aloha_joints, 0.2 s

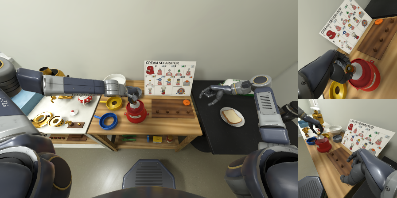R joints 69 59 -59 67 98 -93 -27, 471 -342 233, -30 49 -82, 85 52 0, 32, tips 15 14 124, 15 79 125, 6 44 74, -10 40 66, -21 39 60. L joints 37 102 -118 103 59 -34 60, 506 99 190, 0 1 -100, -88 47 0, 22, tips 16 -27 124, 24 -65 126, 6 -63 125, -10 -41 58, -22 -41 52. Torso joints 599. Base. Head 0 52. Camera 110 -1 713, 61 0 -79, 0 -100 0
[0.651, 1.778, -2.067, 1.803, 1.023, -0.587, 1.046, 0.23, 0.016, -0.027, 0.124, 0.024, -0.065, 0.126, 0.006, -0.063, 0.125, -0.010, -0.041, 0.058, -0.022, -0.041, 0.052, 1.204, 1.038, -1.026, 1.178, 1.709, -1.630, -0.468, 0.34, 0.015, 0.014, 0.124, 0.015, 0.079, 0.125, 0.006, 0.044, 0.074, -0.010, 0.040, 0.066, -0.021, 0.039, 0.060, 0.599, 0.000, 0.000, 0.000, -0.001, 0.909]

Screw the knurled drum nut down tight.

[0.659, 1.821, -2.120, 1.749, 1.308, -0.410, 0.651, 0.08, 0.016, -0.036, 0.122, 0.023, -0.055, 0.123, 0.006, -0.059, 0.123, -0.010, -0.041, 0.057, -0.021, -0.041, 0.052, 1.206, 1.037, -1.027, 1.181, 1.708, -1.630, -0.468, 0.33, 0.015, 0.014, 0.124, 0.015, 0.079, 0.125, 0.006, 0.044, 0.074, -0.010, 0.041, 0.066, -0.021, 0.039, 0.059, 0.599, 0.000, 0.000, 0.000, 0.002, 0.908]
